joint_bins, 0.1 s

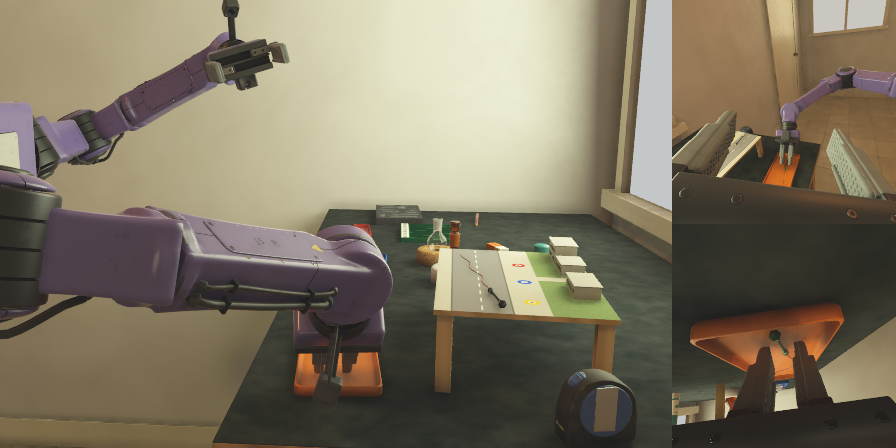R joints 93 42 74 91 120 56 100, 540 -51 24, -2 72 -69, -100 -2 0, 22. L joints 119 94 87 112 8 -71 125, 426 262 381, 26 -96 -7, -93 -23 -29, 94. Torso joints 629. Camera 503 -851 340, 5 98 -19, 100 -5 1

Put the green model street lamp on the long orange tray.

136 129 127 132 124 131 134 109 128 128 128 128 128 128 128 255 128
